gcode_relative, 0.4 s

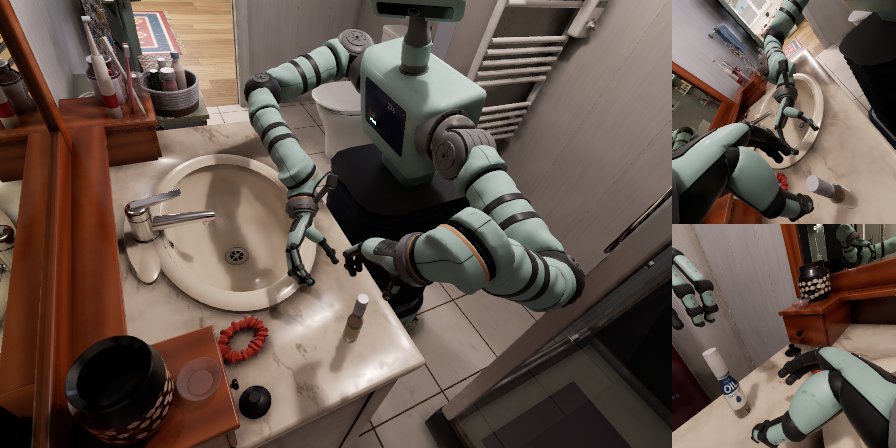R 427 313 87, -35 79 -50, 92 39 -3, 57, tips 13 4 105, 20 74 106, 5 75 105. L 404 425 187, 0 -1 -100, -35 94 0, 49, tips 13 -9 104, 20 -70 105, 5 -70 105. Camera 651 661 632, -40 -58 -71, -89 44 14

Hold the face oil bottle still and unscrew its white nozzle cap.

T1 G91 G1 X3.3 Y26.1 Z-10.0 A6.6 B1.2 C2.2 S57.2
T2 G91 G1 X2.6 Y0.5 Z-13.8 A0.1 B0.1 C-7.7 S50.2
